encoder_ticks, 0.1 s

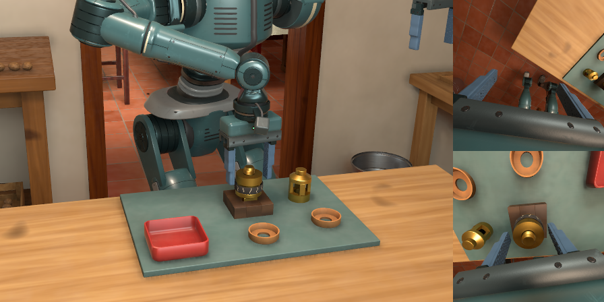R joints 100 50 -112 104 -88 74 -115, 457 -239 85, 1 0 -100, -21 -98 0, 70. L joints 121 36 -106 80 -67 97 -138, 511 210 312, 0 0 -100, 0 -100 0, 110. Torso joints 371. Base. Camera 1346 -964 605, -74 56 -38, 59 81 3
3181,2616,770,3227,1050,2886,734,70,3420,2457,843,2958,1291,3151,479,110,371,0,0,2048

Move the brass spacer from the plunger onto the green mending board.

3181,2616,770,3226,1050,2886,734,40,3420,2457,843,2958,1291,3151,479,110,371,0,0,2048
